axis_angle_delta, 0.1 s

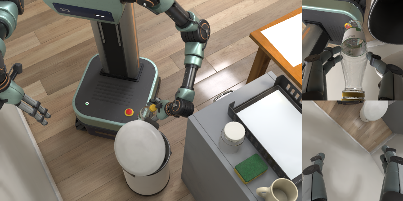R 613 13 1040, 0 0 -100, 0 100 0, 126, tips 0 -75 146, 12 74 147, -12 74 147. L 231 261 476, -18 -67 -71, 98 -6 -19, 55, tips 0 40 145, 12 -33 147, -12 -31 147. Camera 972 512 1890, -49 -16 -86, -25 97 -4

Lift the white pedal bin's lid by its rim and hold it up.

right position: 0.0 0.0 0.0; rotation: 0.72 -0.69 0.04 0.1
left position: 3.3 -1.8 3.0; rotation: 0.52 -0.40 -0.75 6.0; gripper: 4.0; thumb: 0.0 -0.9 -0.1; index: 0.0 0.7 -0.1; middle: 0.0 0.6 -0.1
